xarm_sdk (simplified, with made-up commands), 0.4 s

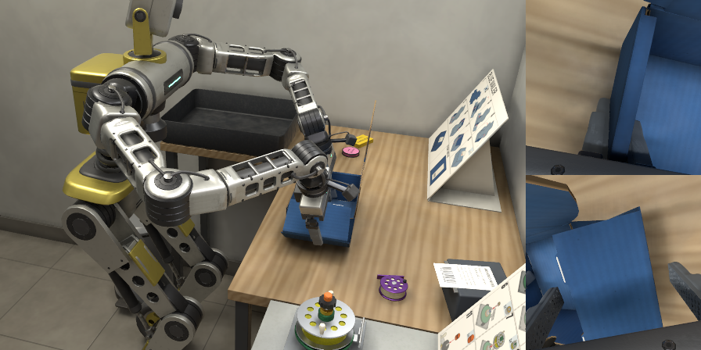R 515 -143 91, 14 41 -90, -1 -91 -42, 108. L 512 104 23, 35 1 -94, 0 -100 -1, 9. Base. Camera 625 -1218 775, -20 86 -47, 97 24 3
right.set_servo_cartesian([514.9, -143.4, 91.2, -155.0, -7.2, -3.8])
right.set_gripper_position(834)
left.set_servo_cartesian([512.1, 103.5, 23.0, -179.5, -20.2, -0.2])
left.set_gripper_position(73)
base.move(0.0, 0.0, 0.0)

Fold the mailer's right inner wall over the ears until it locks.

right.set_servo_cartesian([516.2, -135.6, 79.8, -155.0, -7.1, -3.8])
left.set_servo_cartesian([511.7, 105.7, 15.7, -179.2, -20.0, -0.3])
left.set_gripper_position(70)
